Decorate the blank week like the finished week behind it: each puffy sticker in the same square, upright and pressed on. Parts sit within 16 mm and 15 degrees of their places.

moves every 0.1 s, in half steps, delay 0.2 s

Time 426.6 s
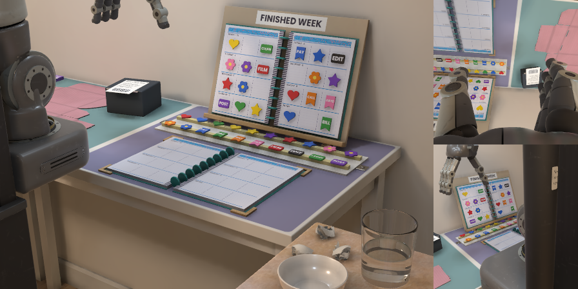C521 R448570640500600500418500557152t500408676i530590678m500590678r470590678e397488556

hold
Ri500503499r500503499
Ri500513494r500513494
Ri500520490r500520490
Ri500528482r500528482
Ri500522485r500522485
Ri500515489r500515489
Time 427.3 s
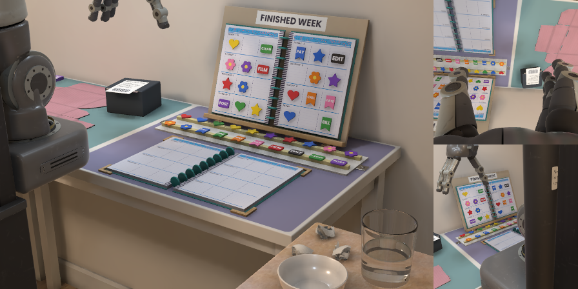C521 R447570640500600500418500557152t500407676i530613666m500590678r470613666e397488556

Ri500508494r500508494
hold
Rt500501500m500499500
R510510502t500509500m500491500
R528524505t500512500m500488500
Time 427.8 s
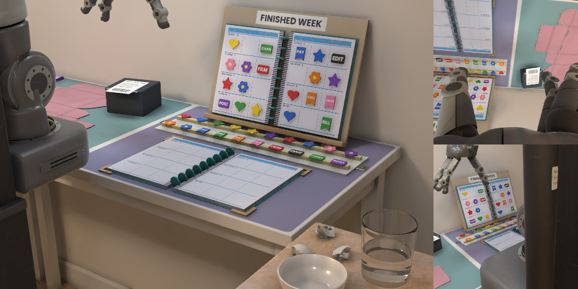C521 R447570640500600500418500557152t500407676i530624658m500590678r470624658e397488556

R548542508t500511500m500489500
R563556510t500509499m500490499
R574570508502502501500t500508499m500489499
R580580504t500507500m500489500
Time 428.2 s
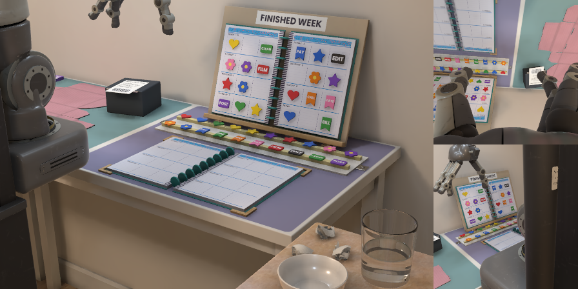C521 R455577641500600500418500557135t500419676i530624658m500578679r470624658e402488563

R579588501t500507500m500488500
R576592498t500507500m500487500
R568598497503502499500t500507500m500488500
R560602494t500508500m500488500
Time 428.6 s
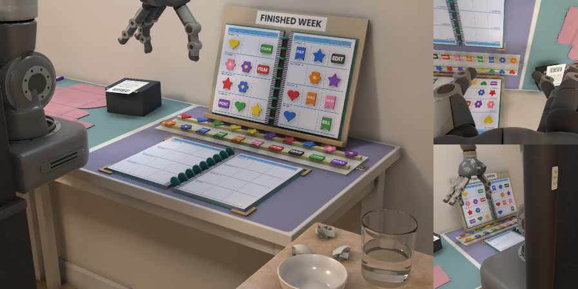C521 R472595643499600500418499558113t500427676i530624658m500564678r470624658e414490576

R548602493t500508500m500488499
R534596494t500509500m500488495
R521582495t500510500m500488489
R511562498t500510499m500487483
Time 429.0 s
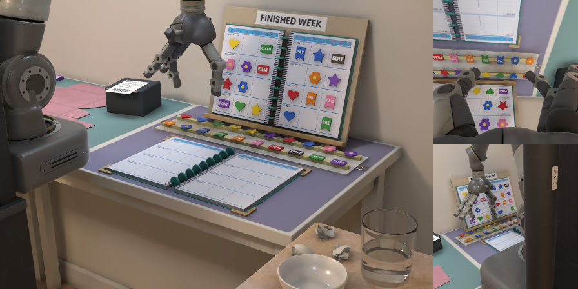C521 R484618642498600500419498559090t500435676i530624658m500549678r470624658e426496587

R504540500t500510500m500489487
R500520500t500509499m500490492
R500506500500500500500t500512493m500491498
Rt500512489m500494500
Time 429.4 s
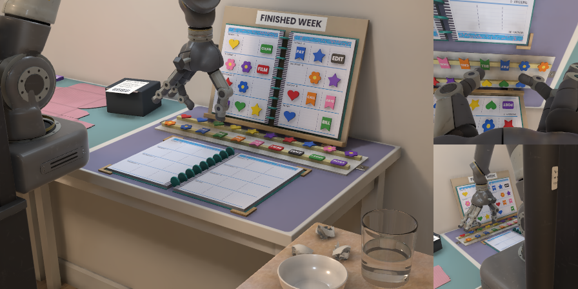C521 R487630641499600501419499559064t500446676i530624658m500533661r470624658e430498590

Rt500512485m500496500
Rt500512487
Rt500510492
R501500498t500508496
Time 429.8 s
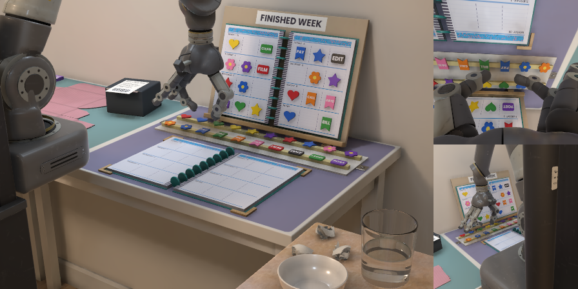C521 R487630641499600501419498559042t500461664i530624658m500526660r470624658e430498591

Rt500506499 B500500502
R503500497t500494504m500497499 B500500504
R503500497500502500500t500503501m500499500 B500500506
R504500495t500503500 B500500508
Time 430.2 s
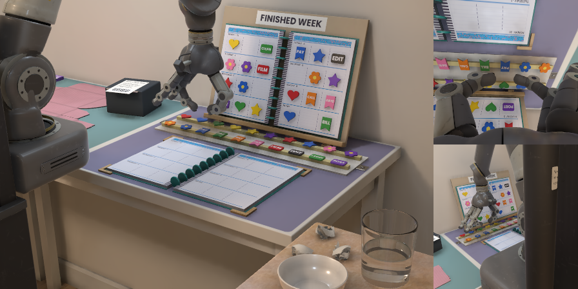C521 R487630641499600501419498558032t500470657i530624658m500526660r470624658e430498591

R507500492500502500500m500501500 B500500511
R511500489500502500500 B500500512
R511500487500504500500 B500500514
R515498484500506500500 B500500515
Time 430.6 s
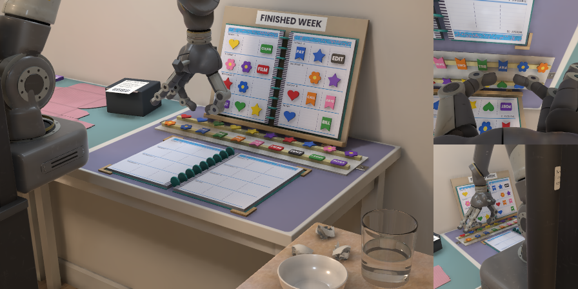C521 R485631643499600501418498557029t500472658i530624658m500525660r470624658e429498591

R517498483500506500500 B500500517
R521500480500506500500 B500500518
R521502478500506500500 B500500520
R522500476500506500500 B500500521
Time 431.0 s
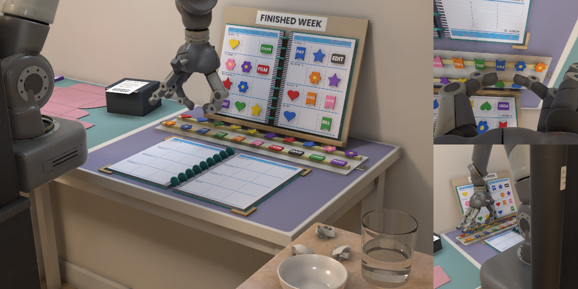C521 R484630644498600501418498557029t500472658i530624658m500525660r470624658e428498592

R523498475500508500500 B500500522
R525500473500508500500 B500500522
R528500472500508500500 B500500522
R529500470500508500500 B500500523
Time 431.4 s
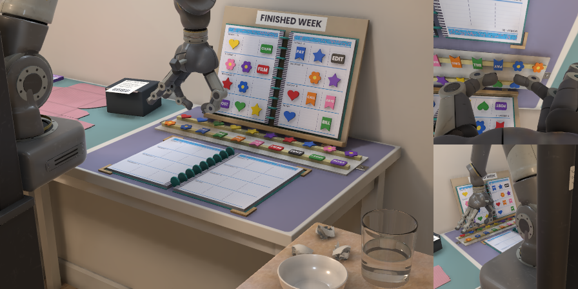C521 R483630645498600501417498556029t500472658i530624658m500525660r470624658e427499593

R529500470500508500500 B500500524
R529500470500510500500 B500500524
R531500471500510500500 B500500523
R531500471500508500500 B500500522
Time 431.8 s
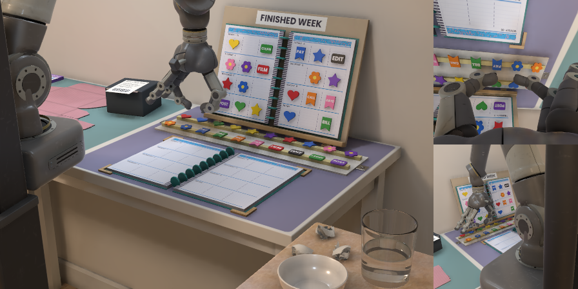C521 R483630645498600501417498555029t500472658i530624658m500525660r470624658e426499594

R529500469500508500500 B500500522
R529500470501510498500 B500500522
R528500472499510497500 B500500521
R525500473498508499500 B500500520
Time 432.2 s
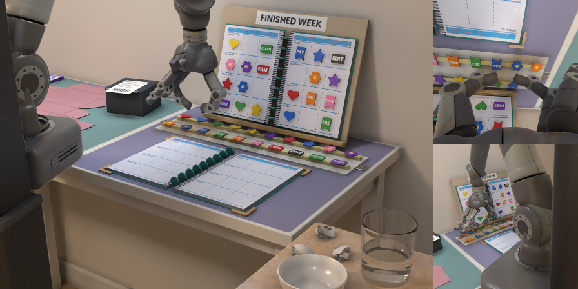C521 R483631645498600501417498555029t500472658i530624658m500525660r470624658e425499595

R525500473500508500500 B500500518
R527500474500508500500 B500500517
R525498475500506500500 B500500515
R521500478500506500500 B500500514
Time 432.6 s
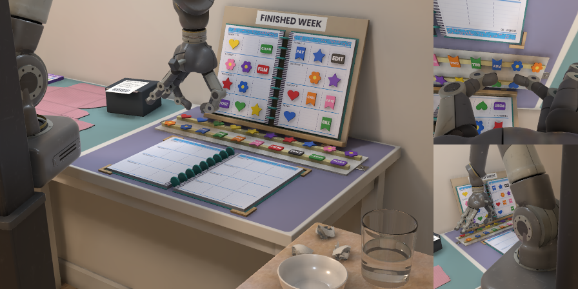C521 R483631645499600501417498556029t500472658i530624658m500525660r470624658e424499596

R519500479500506500500 B500500512
R518500481500506500500 B500500510
R517500485500504500500 B500500508
R513500488500504500500 B500500506
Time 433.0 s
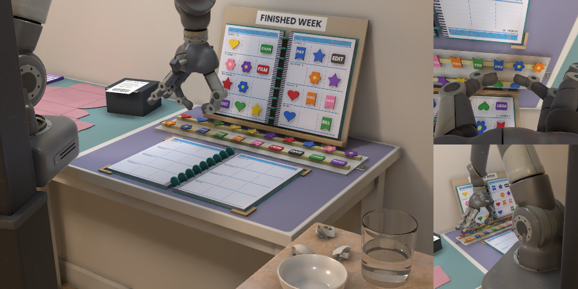C521 R484630644498600501417498556029t500472658i530624658m500525660r470624658e424499596

R511500489 B500500504
R508500490500502500500
R510500491500504500500
R508500497 B498500500
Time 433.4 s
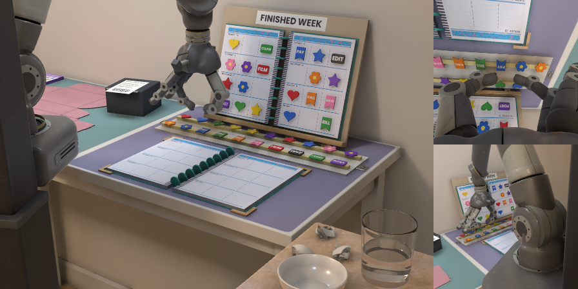C521 R485630643498600501418498557029t500472658i530624658m500525660r470624658e424499596

R506500502 B497500500
R503498508 B495500500
R502500511 B494500499
R501500513 B493500499
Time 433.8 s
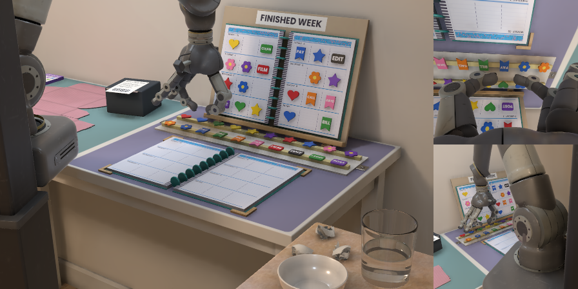C521 R487630641498600501419498558029t500472658i530624658m500525660r470624658e425500595

R504498517 B492500500
R505500519 B490500500
R505500521 B489500500
R504500523 B488500500
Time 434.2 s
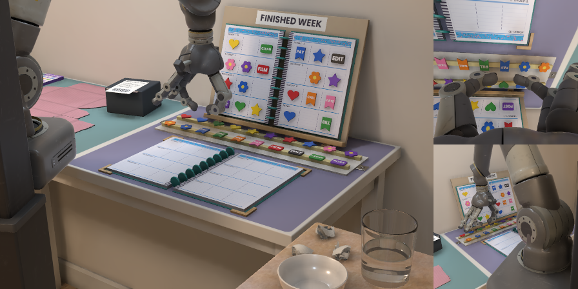C521 R487630642498600501419498558029t500472658i530624658m500525660r470624658e425501594

R505500526 B487500500
R507500526 B486500500
R506500528e500512522 B485500500
R505500530e500512522 B485500500
